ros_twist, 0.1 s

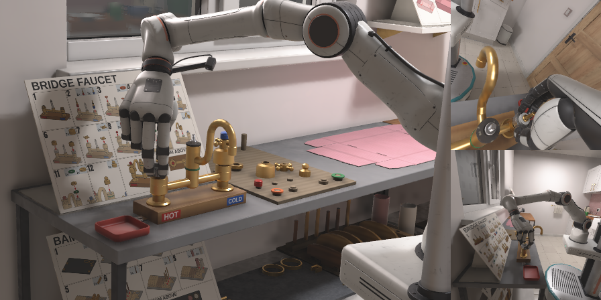R 511 437 114, 0 1 -100, -89 45 1, 30, tips 22 39 176, 35 91 179, 9 89 178, -15 61 80, -31 60 73. Base. Camera -927 921 559, 88 -39 -26, -39 -92 4

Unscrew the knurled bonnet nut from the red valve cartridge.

twist: {linear: {x: 0.000, y: 0.000, z: 0.000}, angular: {x: 0.00, y: 0.00, z: 0.00}}
gripper: {position: 0.015}
thumb: {thumb_x: 0.000, thumb_y: 0.000, thumb_z: 0.000}
index: {index_x: 0.000, index_y: 0.000, index_z: 0.000}
middle: {middle_x: 0.000, middle_y: 0.000, middle_z: 0.000}
ring: {ring_x: 0.000, ring_y: 0.000, ring_z: 0.000}
little: {little_x: 0.000, little_y: 0.000, little_z: 0.000}
cmd_vel: {linear: {x: 0.000, y: 0.000}, angular: {z: 0.00}}
